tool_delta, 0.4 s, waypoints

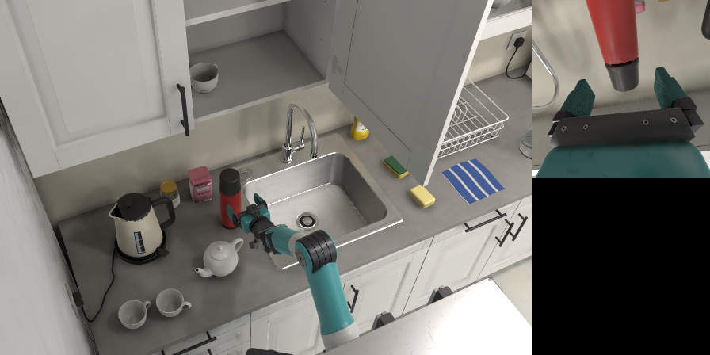R -34 1576 1235, -49 17 86, -87 0 -50, 94. Camera 1784, 2 76 65, 100 -3 0

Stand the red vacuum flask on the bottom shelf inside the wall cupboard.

R531499608500481501500
